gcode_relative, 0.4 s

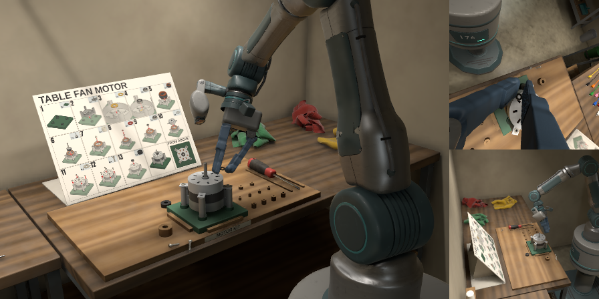R 430 52 148, -25 49 -83, 57 77 29, 10. Base. Camera -441 611 579, 78 -51 -35, -56 -83 -2

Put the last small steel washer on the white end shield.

G91 G1 X5.7 Y47.3 Z-28.8 A-0.6 B-2.7 C-14.2 S7.9
